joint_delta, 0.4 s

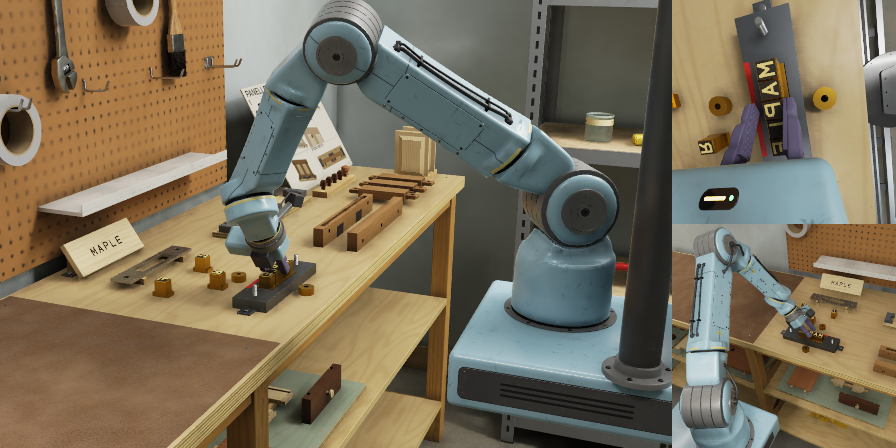R joints -26 51 -26 108 -43 41 -64, 549 -52 45, -1 -62 -78, -100 0 1, 29. Torso joints 538. Base. Camera -49 1279 551, 33 -90 -28, -94 -35 1

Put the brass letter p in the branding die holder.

R513480510492501523468500 B500500500
